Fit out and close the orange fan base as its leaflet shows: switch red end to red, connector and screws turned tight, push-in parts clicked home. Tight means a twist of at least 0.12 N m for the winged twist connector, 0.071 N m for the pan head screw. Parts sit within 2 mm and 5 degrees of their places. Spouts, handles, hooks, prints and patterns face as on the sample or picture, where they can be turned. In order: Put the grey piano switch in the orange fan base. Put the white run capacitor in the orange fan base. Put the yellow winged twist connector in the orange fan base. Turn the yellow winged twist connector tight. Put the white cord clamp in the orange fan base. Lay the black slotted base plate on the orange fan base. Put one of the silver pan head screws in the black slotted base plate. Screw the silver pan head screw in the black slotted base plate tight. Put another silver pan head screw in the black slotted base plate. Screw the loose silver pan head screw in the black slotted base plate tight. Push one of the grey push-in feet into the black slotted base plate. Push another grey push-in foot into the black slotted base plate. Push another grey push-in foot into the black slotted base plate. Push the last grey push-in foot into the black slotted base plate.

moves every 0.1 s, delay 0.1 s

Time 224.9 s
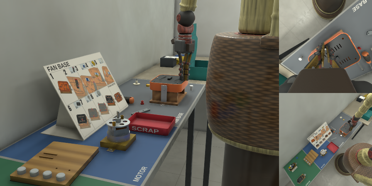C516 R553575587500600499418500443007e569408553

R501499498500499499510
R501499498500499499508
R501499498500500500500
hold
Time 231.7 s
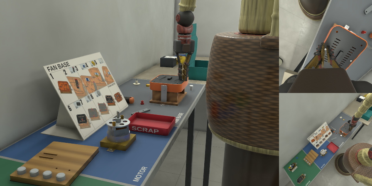C516 R553575587501600500400501492008e568408553

R498499499500541500500
R498499500500543500500
R498499500500543500500
R498499500500542500500
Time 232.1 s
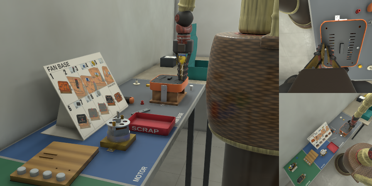C516 R552575587501600499409501542007e567408553

R498499500500542501500
R498499501501543501500
R499499501501543500500
R499499501500543500500
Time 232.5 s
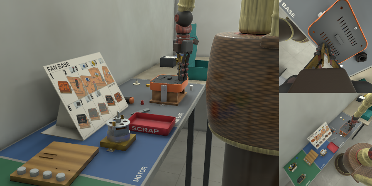C516 R551575587501600499457501590007e567408553

R499499501500543501500
R500499501500543501500
R500499501501542500500
R501499501501543500500
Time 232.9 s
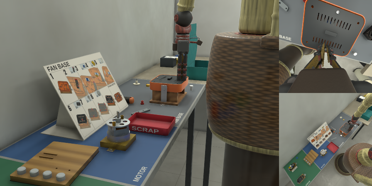C516 R551575588501600499517501599007e567408554

R501499501501543500500
R501499501500543501500
R502499501501543501500
R502499501501543500500
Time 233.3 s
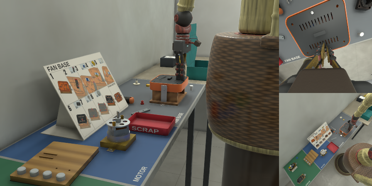C516 R552575589500600498571501571007e568409554

R502499500501542500500
R502499500500542500500
R502499500500543500500
R502499499500543500500
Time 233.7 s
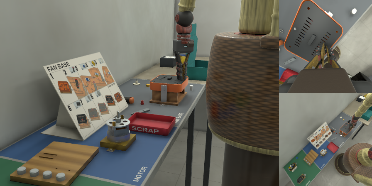C516 R552575589500600499599500517007e568409554

R502499499501543499500
R502499499501543499500
R502499498501542500500
R502499498500542500500
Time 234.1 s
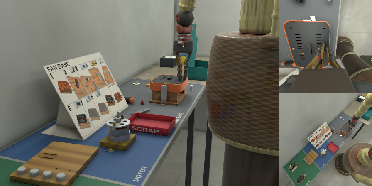C516 R553575589501600499590499457007e569408554

R502499498500543500500
R502499497500543500500
R502499497501543500500
R501499497501542500500
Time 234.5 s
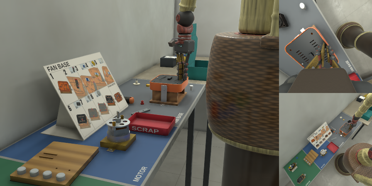C516 R554575589501600499548498412007e569408554

R501500497501542501500
R500500497500542501500
R500500497500543500500
R500500497500543500500
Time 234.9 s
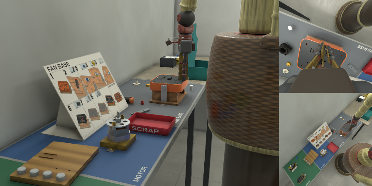C516 R554575588501600499489499401007e569408553

R499500497500542500500
R499500497500542500500
R499500497500538500500
R499500498500532500500
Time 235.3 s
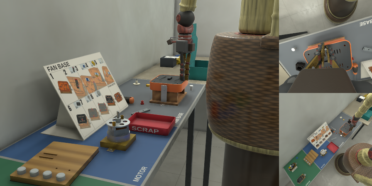C516 R554575587501600499434500425007e568408553

R499500498500522500500
hold
hold
R500500499501500501500
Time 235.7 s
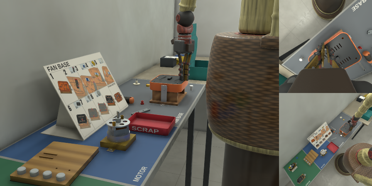C516 R553575587501600499417500445007e568408553

hold
R500500499500500500500
hold
hold
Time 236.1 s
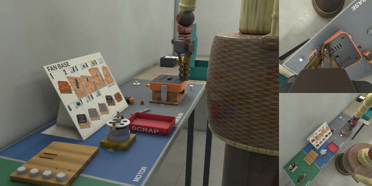C516 R553575587501600499416500445007e568408553

hold
R500500499500499500510
R500500499500499500508
hold
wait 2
